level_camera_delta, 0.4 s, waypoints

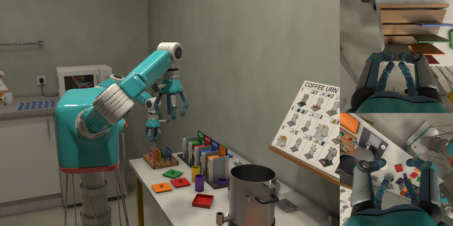R -2 306 1219, 0 100 0, -17 0 99, 60, tips 0 -37 123, 36 0 123, 0 36 123, -36 0 123. L -114 651 1991, -4 100 -1, 92 3 -40, 19, tips 0 16 123, 16 0 123, 0 -16 123, -16 0 123. Base. Camera 784, -1 24 97, 100 2 0

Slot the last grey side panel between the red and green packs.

R500500500500500500499t500500500i500500500m500500500r500500500 L501508500500500500486t500494500i492500500m500509500r509500500 B500500500
